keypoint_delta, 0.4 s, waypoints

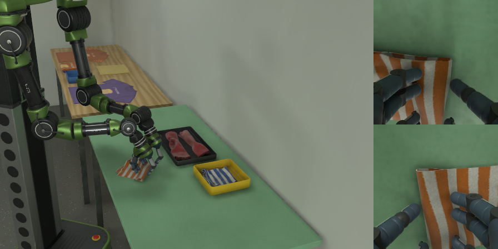R -173 983 1576, -4 99 14, -95 -8 31, 37, tips 0 -28 146, 12 26 147, -12 26 147. L -149 984 1650, -12 99 -8, 94 8 -32, 35, tips 0 27 146, 12 -25 146, -12 -25 147. Base. Camera 1014, 1 43 90, 100 -3 0

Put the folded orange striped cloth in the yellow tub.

R499510499498499503506501501t500500500i500500500m500500500 L500510501504500496496500500t500501500i500499500m500500500 B500500500
